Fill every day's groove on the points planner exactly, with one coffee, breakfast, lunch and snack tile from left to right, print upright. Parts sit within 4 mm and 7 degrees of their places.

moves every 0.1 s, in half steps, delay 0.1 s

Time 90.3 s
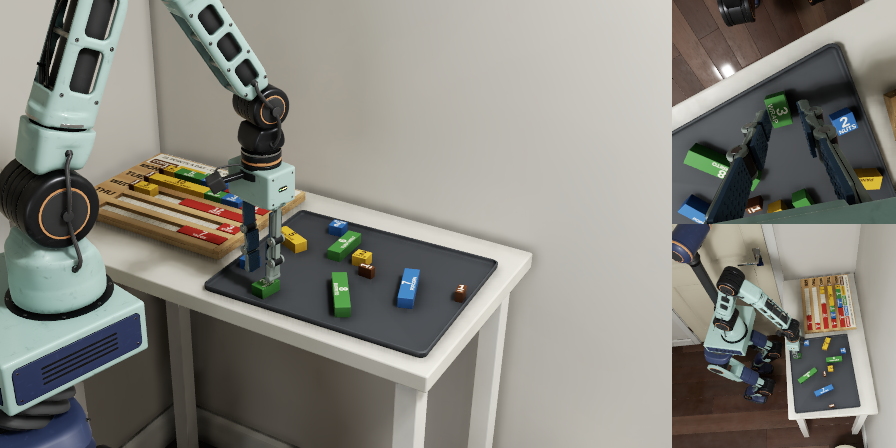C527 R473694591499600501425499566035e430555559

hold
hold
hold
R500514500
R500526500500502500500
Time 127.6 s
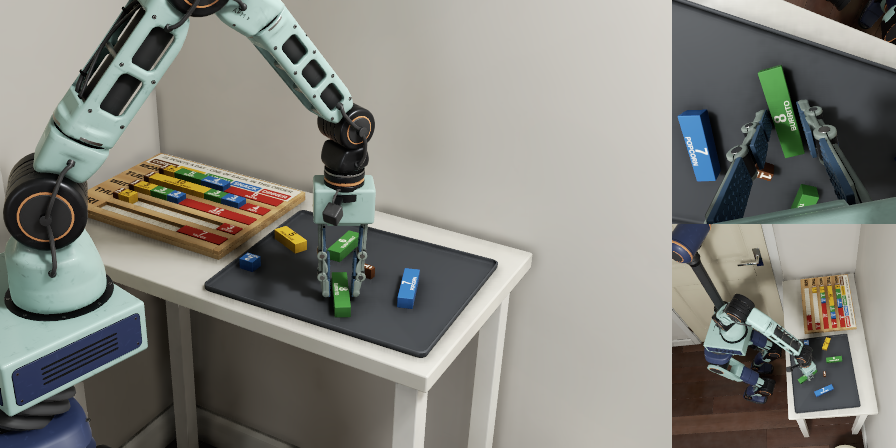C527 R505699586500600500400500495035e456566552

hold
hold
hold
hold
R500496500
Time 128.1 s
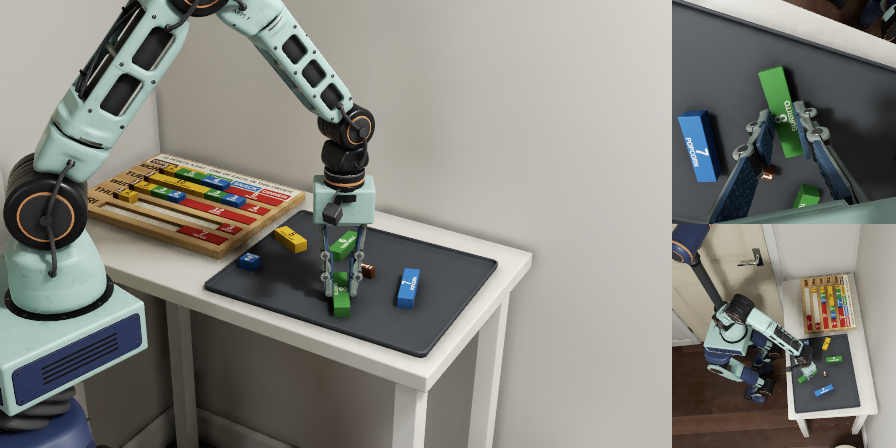C527 R506699586500600500400500496025e456566552

R500478500
R498460502500498500500
R490458508500496500500
R478466519500492500500
R453476539500486500500
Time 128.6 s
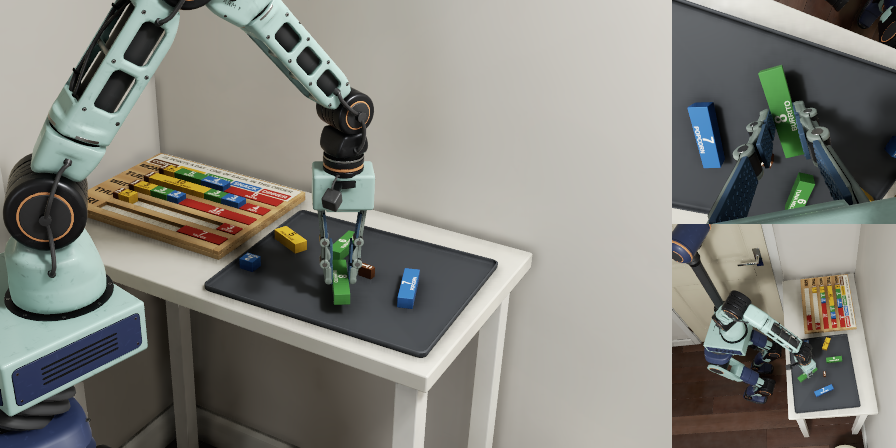C527 R505693586500600500400500495025e451563551

R434480557500480500500
R424486565498476500500
R420492566498474500500
R420498566500474502500e481494516
R419500569500474502500e487496517
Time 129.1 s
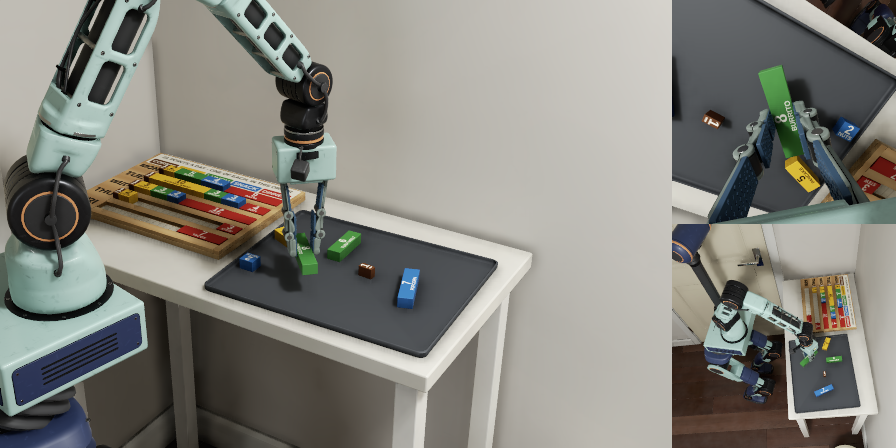C527 R488688601500600499403500476025e442559555

R422500568500476502500
R421500568502474502500
R418500567502474500500
R420500566500474500500
R421500568500476502500
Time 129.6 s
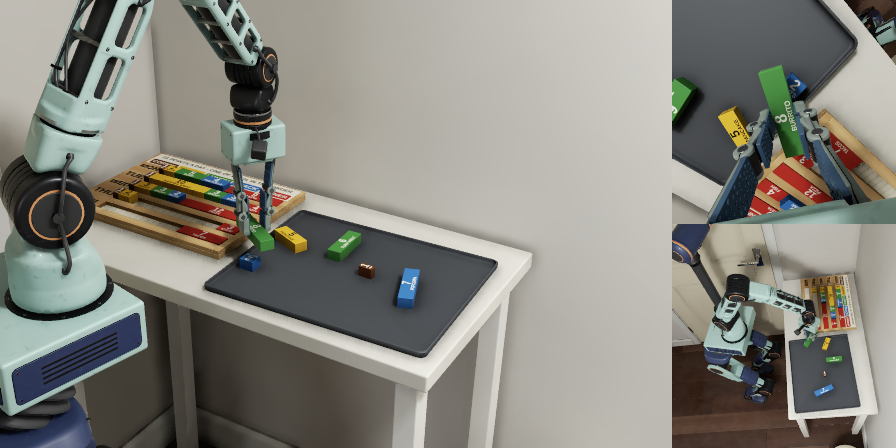C527 R463688622500600500413500451025e438559563

R422500568500476502500
R422498568502474500500
R421500568502474500500
R420502566500476502500
R422504566500474502500
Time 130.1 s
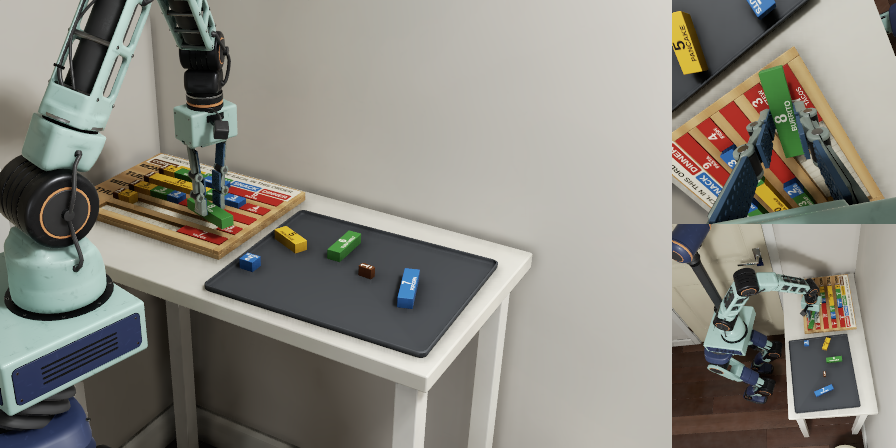C527 R444688639500600500426500433025e436562572

R422506566500474502500
R422508566502476500500
R431510560502480500500
R445508549502482500500
R464506532500488502500
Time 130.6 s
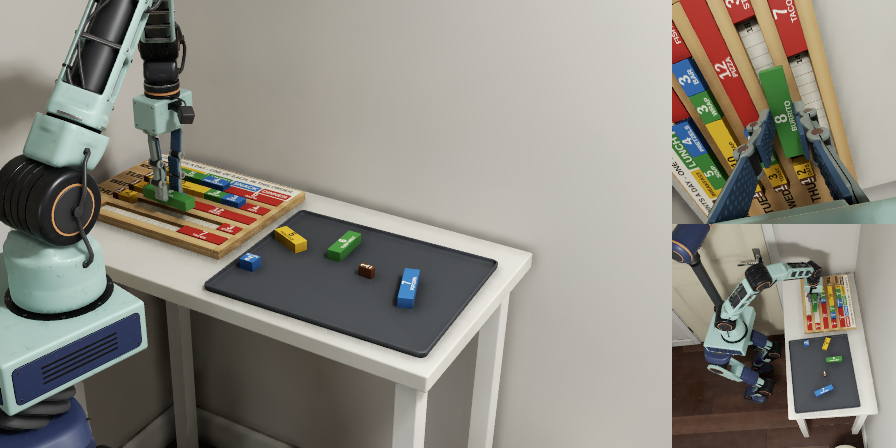C527 R423690657500600499443500418025e433569587

R478504519500492502500
R490502508
hold
R500500500502500500500
hold
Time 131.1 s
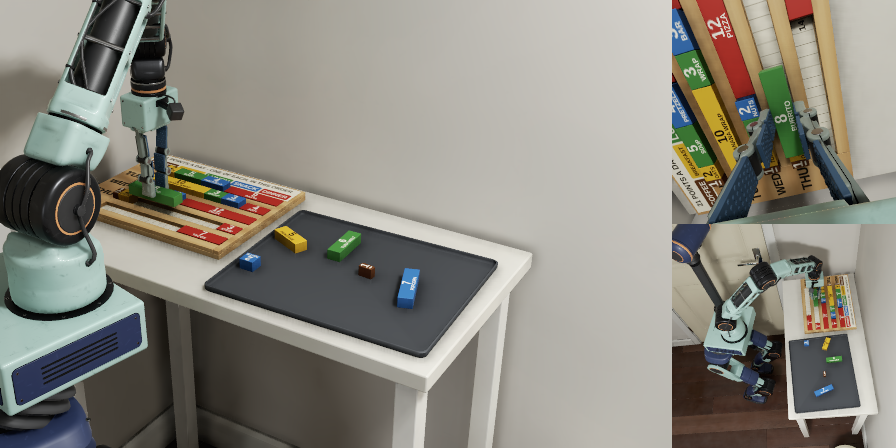C527 R417691662500600500449499414025e432572591

hold
R500508498
R500516498
R500520500
R500520500
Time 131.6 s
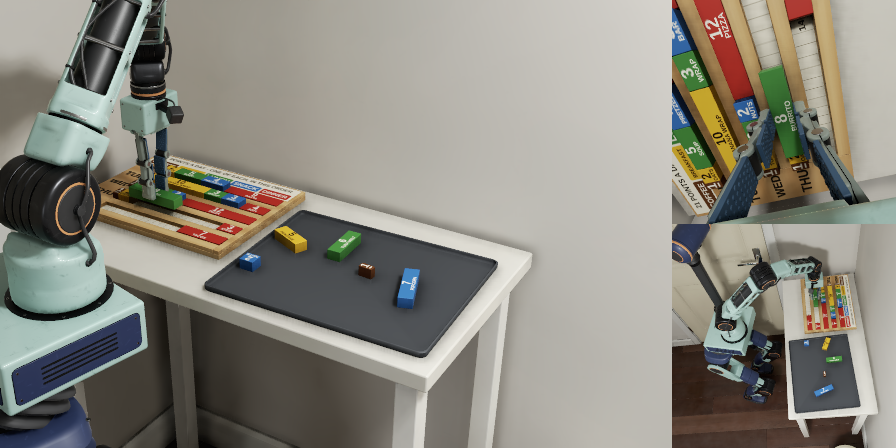C527 R417692662500600500449500414025e432572592

R500518500
R498516500
R498512500
R498506500500500500510
R500502500
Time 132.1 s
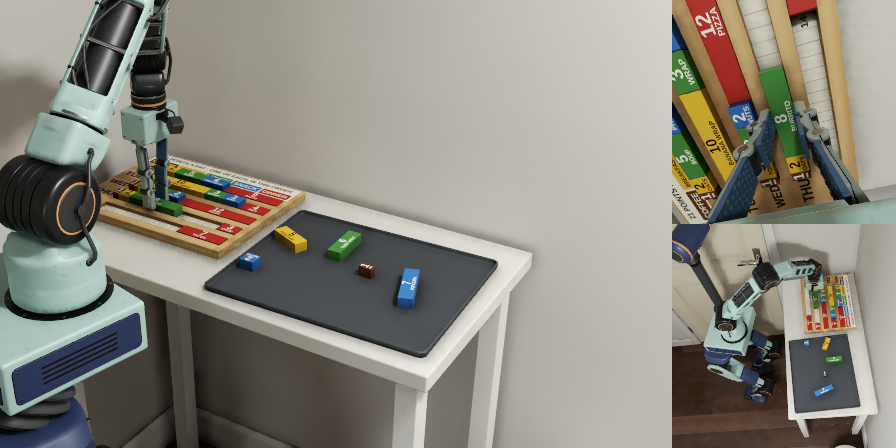C527 R417697662500600500449500414025e432574594

hold
R500500500
R500496500
R500482500
R502468500500502500500
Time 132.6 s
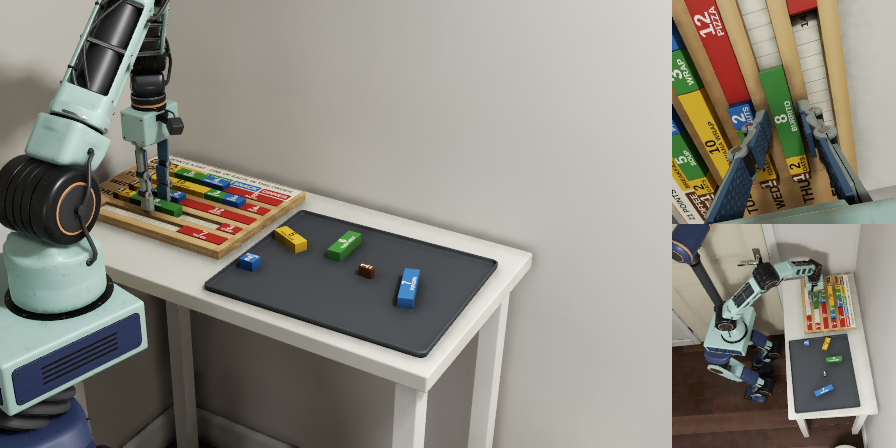C527 R417697662500600500449500414035e432574594

R511470494500504500500
R525480484500508500500
R551488469498514500500
R575490457498522500500
R586494451500524500500
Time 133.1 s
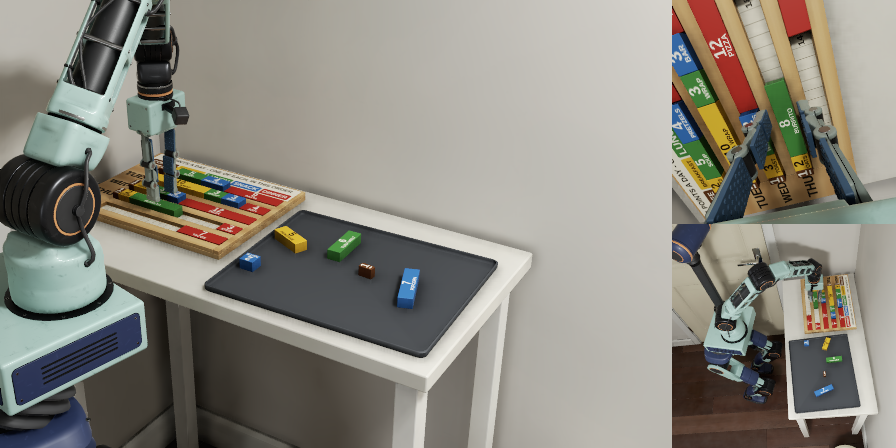C527 R423691659500600500443500418035e433570588

R587496449500526500500
R587498449500526500500
R587500449500526500500
R587500447498526500500
R585500449498526498500
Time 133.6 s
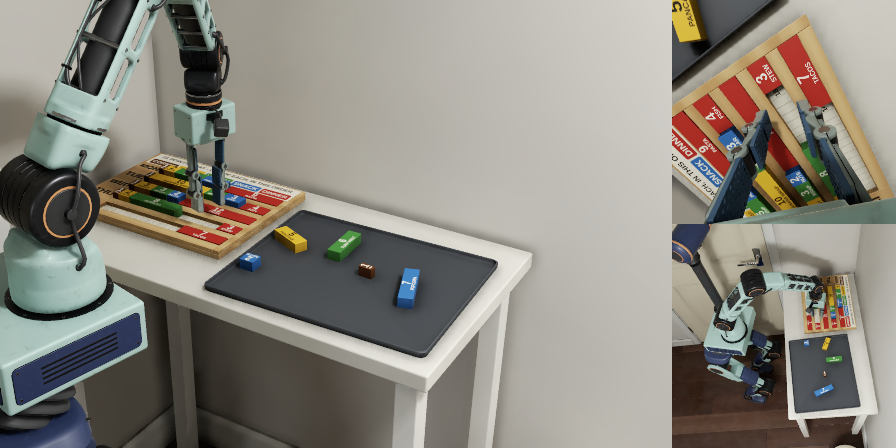C527 R447690644499600501425500434035e439565576

R587502449500526498500
R587500449500526500500
R589500448500526500500
R589500448500526498500
R587500449498526498500e529506473
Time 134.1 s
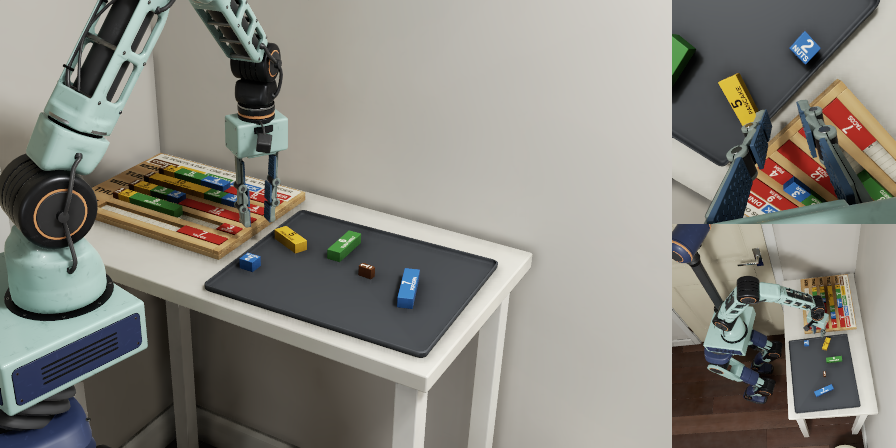C527 R471690630499600501411500455035e444564568

R587500449498526500500e531508475
R589500448500526500500
R587500449500526498500
R587500449500526498500
R589502448500526500500
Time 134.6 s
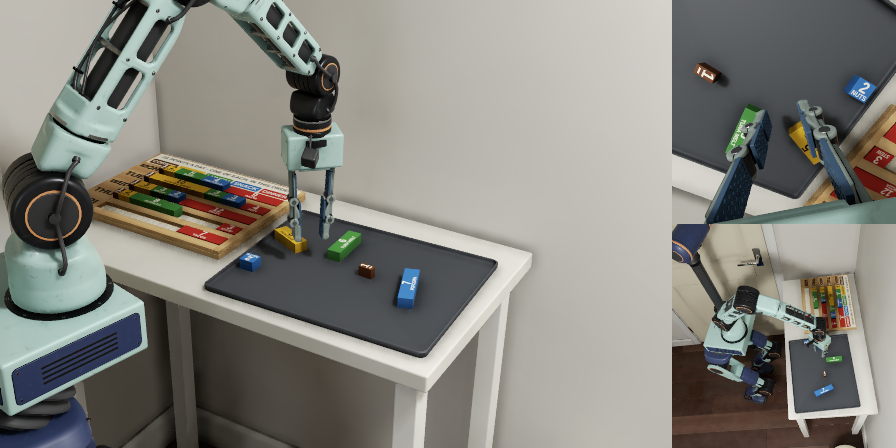C527 R495690615500600500402500478035e452566561

R587504449500526500500
R587506447500526498500
R589510446500526498500
R587512449500526500500
R575514457500522500500
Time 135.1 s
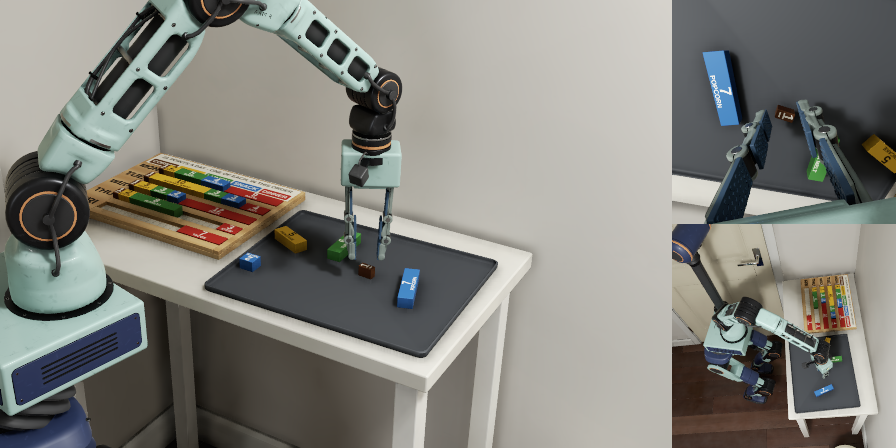C527 R519691600500600500400500503035e461571557

R562514464500518498500
R544512474500512498500
R525508484500508498500
R511502494
hold
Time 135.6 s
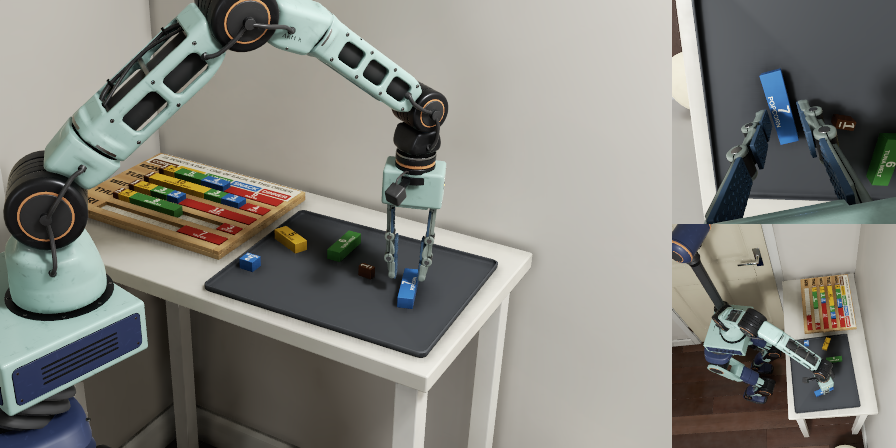C527 R534694591499600500402499518035e469578555

hold
R500500500
R500504500
R500516500
R500528500
R500524500
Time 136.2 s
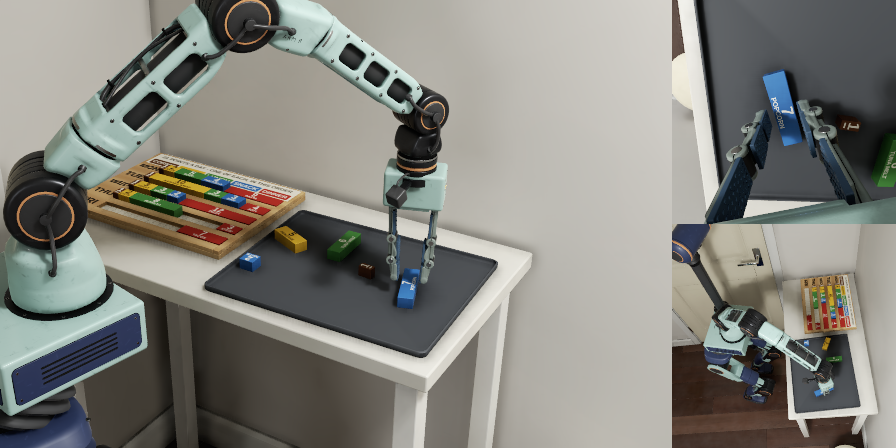C527 R534696591500600500402500519035e469579555

R500512502500500500479
R500504502
R500502500
hold
R500498500
